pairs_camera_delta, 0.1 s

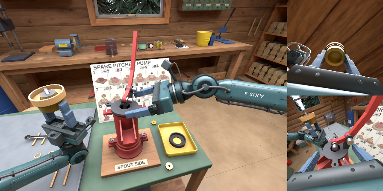R -30 25 421, -92 24 31, 15 -51 85, 105. L -229 22 332, 0 -82 -57, -95 -17 25, 58. Base. Head -11 34. Camera 508, 0 -82 -57

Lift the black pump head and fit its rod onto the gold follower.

R: position x=-26 y=+9 z=+10 rotation rx=-2.4 ry=-0.1 rz=+0.9 grip=-4 | L: position x=-1 y=-1 z=+0 grip=-10 | base forward=+0 left=+0 turn_left=+0.0 | head pan=+0.1 tilt=+0.0
